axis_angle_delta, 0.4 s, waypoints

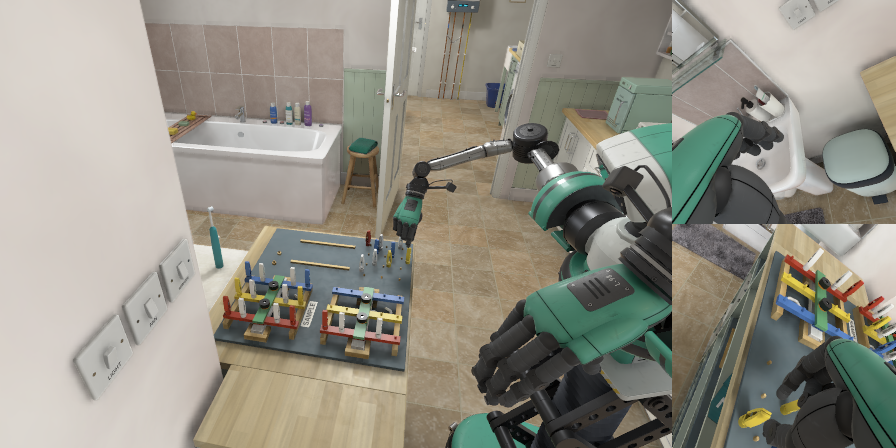R 373 -435 100, 0 0 -100, 50 86 0, 11, tips 15 28 125, 16 65 125, 7 43 74, -10 40 66, -21 39 60. L 472 346 483, 0 0 -100, -100 0 0, 96, tips 15 12 123, 21 -106 124, 4 -106 125, -13 -107 122, -28 -104 102. Base. Camera 707 603 831, -8 -84 -53, -100 9 1

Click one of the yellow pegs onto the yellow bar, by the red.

right position: 0.0 0.1 -2.2; rotation: 0.82 -0.57 -0.02 0.4; gripper: 1.1; thumb: 0.0 0.2 0.0; index: 0.0 -0.1 0.0; middle: 0.0 0.0 -0.1; ring: 0.0 0.0 0.0; little: 0.0 0.0 0.0
left position: 0.0 0.0 0.0
base: 0.0 0.0 0.0
